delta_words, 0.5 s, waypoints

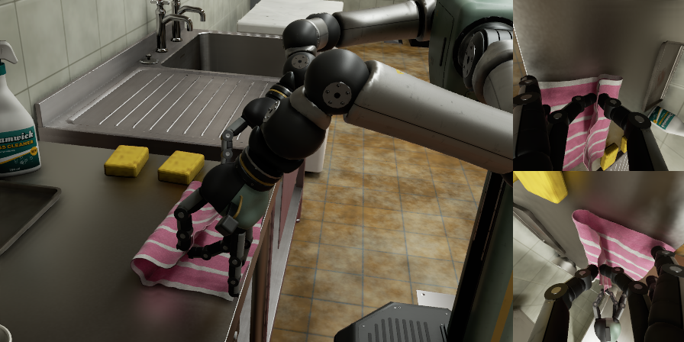R -29 445 909, -56 62 -55, 81 56 -18, 0, tips 0 -9 146, 23 78 145, 0 8 148, -23 77 145. L -75 440 640, -56 82 10, -80 -57 17, 0, tips 0 7 146, 23 -87 141, 0 -10 148, -23 -78 145. Camera 529, 2 45 89, 100 -4 0

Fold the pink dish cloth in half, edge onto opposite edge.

R near 1t500514493i500500500m500479490r500501500 L right 1 down 2 near 1 tipaway 0t500485493i500498499m500522489r500501500
